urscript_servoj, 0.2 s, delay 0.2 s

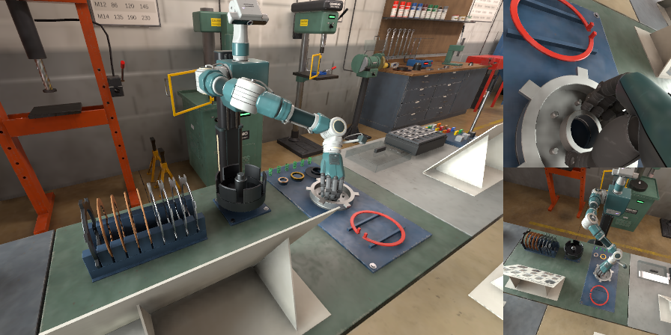R joints 92 2 -113 69 -117 80 -69, 646 53 27, 1 0 -100, 81 -59 1, 50, tips 15 12 125, 21 78 126, 4 78 126, -13 83 122, -27 89 109. Torso joints 696. Base. Camera 1120 -559 524, -75 44 -49, 50 87 2
servoj([1.6079, 0.0340, -1.9768, 1.2013, -2.0348, 1.3946, -1.2018])
rq_move(122)
set_thumb([0.015, 0.012, 0.125])
set_index([0.021, 0.078, 0.126])
set_middle([0.004, 0.078, 0.126])
set_ring([-0.013, 0.083, 0.122])
set_little([-0.027, 0.089, 0.109])
set_torso([0.696])
set_base([0.000, 0.000, 0.0000])

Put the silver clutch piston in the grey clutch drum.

servoj([1.6075, 0.0341, -1.9765, 1.2020, -2.0341, 1.3945, -1.2005])
rq_move(172)
set_thumb([0.019, 0.061, 0.107])
set_index([0.020, 0.052, 0.119])
set_middle([0.004, 0.064, 0.121])
set_ring([-0.012, 0.076, 0.121])
set_little([-0.027, 0.088, 0.110])
set_base([0.000, 0.000, 0.0001])
